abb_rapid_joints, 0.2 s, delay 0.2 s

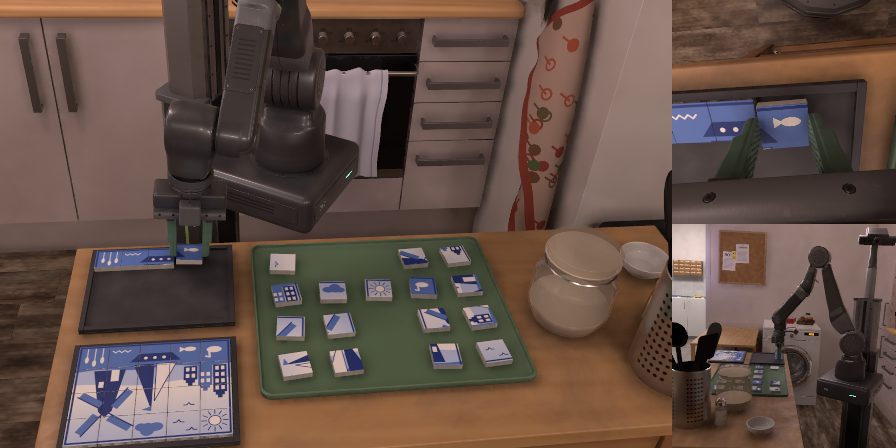R joints 76 32 108 -6 39 -13, 79 -398 34, -6 -4 -100, 84 53 -7, 41. Torso joints 490. Base. Camera 659 -1194 825, -30 74 -60, 91 41 6
MoveAbsJ [75.5,32.0,108.1,-6.3,38.7,-13.0], vmax, fine, tool0;
g_MoveTo 40.7;
Set_torso [489.8];
Set_base [0.0,0.0,0.0];

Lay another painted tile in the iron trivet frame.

MoveAbsJ [75.7,32.9,109.0,-8.0,36.8,-11.7], vmax, fine, tool0;
g_MoveTo 53.7;
Set_base [-0.1,-0.1,0.0];
